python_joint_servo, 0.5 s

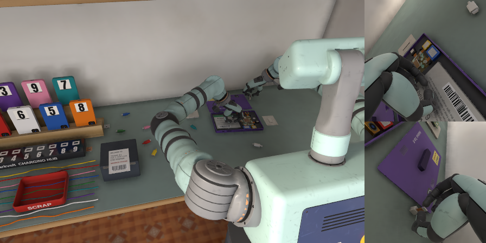R joints 91 45 -64 46 129 -69 -46, 735 -181 18, 19 -5 -98, 30 95 1, 3, tips 15 28 91, 15 51 92, 6 36 63. L joints 89 33 -62 72 124 -78 -26, 577 -28 5, 0 0 -100, 13 99 0, 1, tips 14 -29 90, 15 -49 90, 5 -36 60. Torso joints 127. Base. Camera -176 375 683, 75 -18 -63, -23 -97 1
right.servo_j([1.589, 0.782, -1.121, 0.809, 2.253, -1.197, -0.797])
right.gripper.move(0.003)
right.move_thumb(0.015, 0.028, 0.091)
right.move_index(0.015, 0.051, 0.092)
right.move_middle(0.006, 0.036, 0.063)
left.servo_j([1.557, 0.573, -1.076, 1.253, 2.172, -1.357, -0.445])
left.gripper.move(0.001)
left.move_thumb(0.014, -0.029, 0.090)
left.move_index(0.015, -0.049, 0.090)
left.move_middle(0.005, -0.036, 0.060)
torso.move(0.127)
base.move(0.000, 0.000, 0.000)

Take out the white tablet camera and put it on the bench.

right.servo_j([1.590, 0.781, -1.121, 0.807, 2.253, -1.198, -0.798])
right.gripper.move(0.000)
right.move_thumb(0.015, 0.034, 0.091)
right.move_index(0.016, 0.042, 0.092)
left.servo_j([1.555, 0.571, -1.078, 1.251, 2.170, -1.356, -0.446])
left.gripper.move(0.002)
left.move_thumb(0.015, -0.029, 0.090)
left.move_index(0.015, -0.050, 0.091)
